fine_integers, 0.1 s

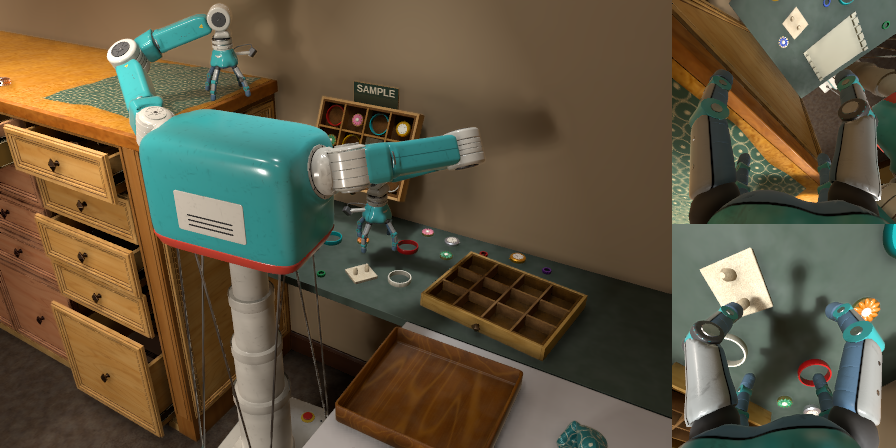R 342 -225 78, -1 -1 -100, 97 -24 -1, 111, tips 0 -62 123, 63 0 123, 0 63 123, -62 0 123. L 386 289 461, 0 0 -100, 0 -100 0, 126, tips 0 73 123, 73 0 123, 0 -73 123, -73 0 123. Base. Camera -1083 -797 1021, 78 38 -50, 43 -90 -2
34209,-22480,7798,24677,19388,-212,11141,0,-6220,12342,6251,0,12309,0,6261,12312,-6222,0,12328,38578,28920,46093,31409,10,-24,12610,0,7273,12311,7280,0,12308,0,-7278,12309,-7280,0,12308,0,0,0

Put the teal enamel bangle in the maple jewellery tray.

35138,-17278,7767,23812,20450,-83,11105,0,-6227,12341,6216,0,12360,0,6229,12366,-6193,0,12317,38563,28919,46105,31407,13,-13,12610,0,7273,12311,7280,0,12308,0,-7278,12309,-7280,0,12308,0,-1,-2
